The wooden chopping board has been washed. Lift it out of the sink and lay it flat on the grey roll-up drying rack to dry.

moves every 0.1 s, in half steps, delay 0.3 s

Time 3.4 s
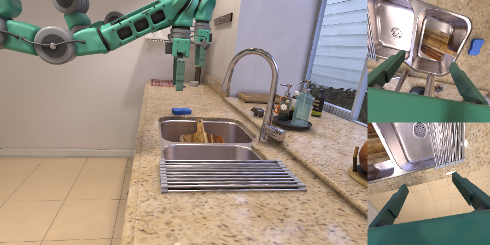C518 R499535454500600500512500401104e413507436 L521523536500600500488500599104e430485544

hold
R500494500 L500494500
R500482500e500482500 L500482500e500482500
R500464500e500466500 L500464500e500466500
R500450500e500452500 L500450500e502454500
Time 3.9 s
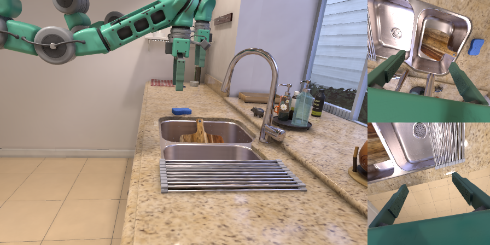C518 R499534454500600500512500401104e413507436 L521523536500600500488500599104e430485544

R500450500e500450500 L500450500e502452500
R500454500e500454500 L500454500e500454500
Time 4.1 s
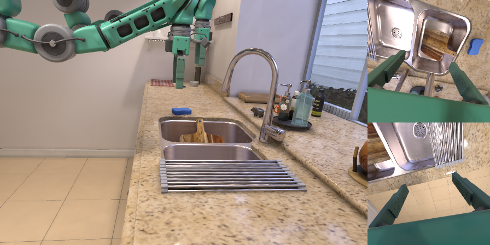C518 R499531454500600500512500401104e413503436 L521519536500600500488500599104e430481544

R500456500e500456500 L500456500e500456500
R500458500e500458500 L500460500e500458500
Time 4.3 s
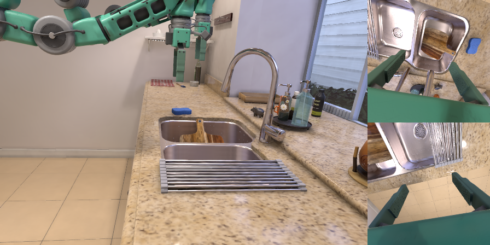C518 R499525454500600500512500401104e413498436 L521513536500600500489500599104e430476544

R500470500e498466498 L500470500e498462500
R500488500e498484500 Le498480500
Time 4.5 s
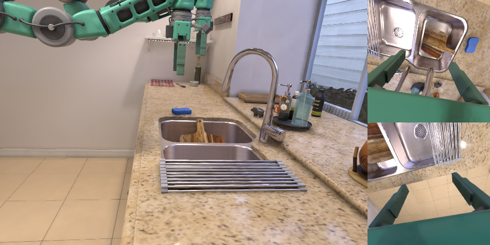C518 R499521454500600500512500401104e413493436 L521509536500600500488500599104e430472544

Re498496500
L500500500
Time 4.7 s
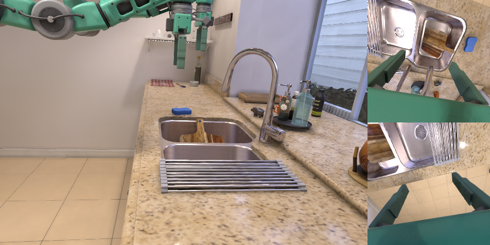C518 R499517454500600500512500401104e413489436 L521505536500600500488500599104e430467544

hold
hold
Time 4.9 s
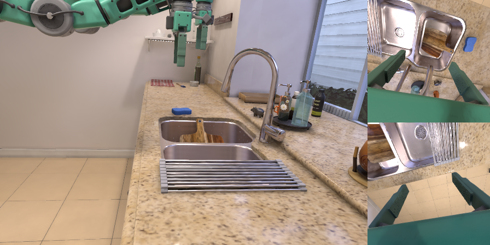C518 R499517454500600500512500401104e413489436 L521505536500600500488500599104e430467544

B500501499
B499506491
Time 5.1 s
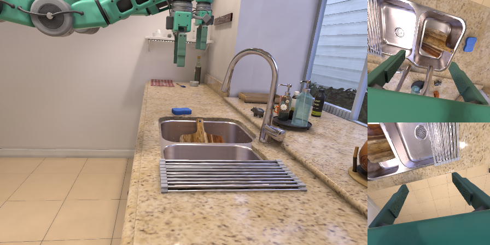C518 R499517454500600500512500401104e413489436 L521505536500600500488500599104e430467544

B497514478
B494524463
B493533450
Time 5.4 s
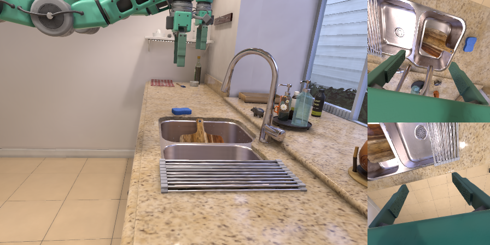C518 R499517454500600500511500401104e412489436 L521505536500600500489500599104e430467544

B492540439
B491544432
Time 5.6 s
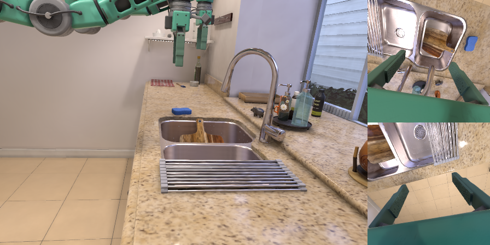C518 R496517453500600500507500400104e408489439 L521505534500600500493500600104e431467546

B491547428
B491548427
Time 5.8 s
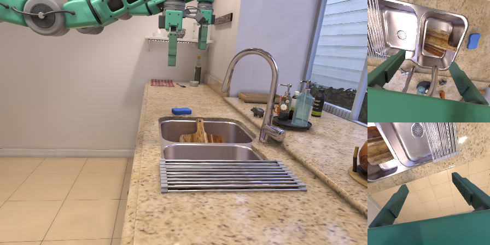C518 R490517452500600500499500400104e401489446 L522505530500600500501500600104e433467550

B491547429
B492544433
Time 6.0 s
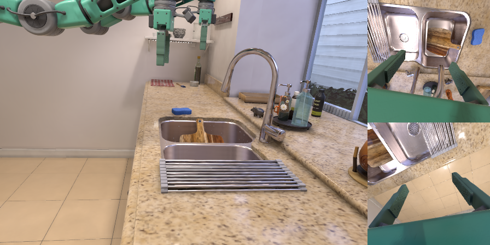C518 R482517450500600500489500401104e393489454 L522505525500600500511500599104e436467554

B493537443
B494529454
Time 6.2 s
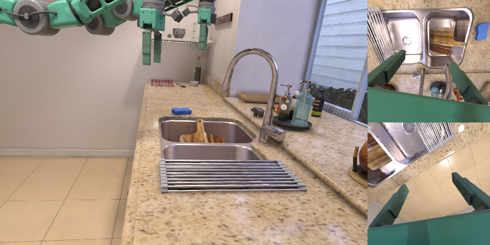C518 R474517450500600500478500402104e385489463 L522505520500600500522500598104e440466558

B495520467
B496511482
